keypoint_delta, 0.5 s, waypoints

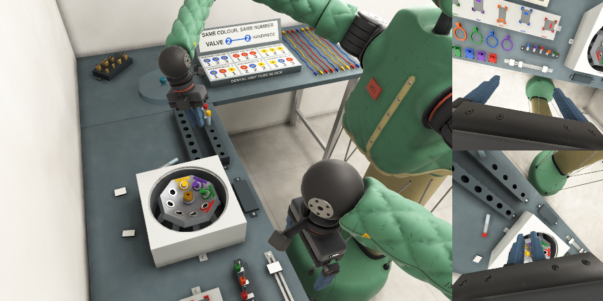R -79 697 780, 26 96 -10, 92 -28 -26, 14. L 161 597 294, 0 100 0, -31 0 95, 110. Base. Camera 947, 1 73 69, 100 -2 0

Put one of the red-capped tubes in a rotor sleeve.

R360630477488499575501506517 L500500500500500500500500500
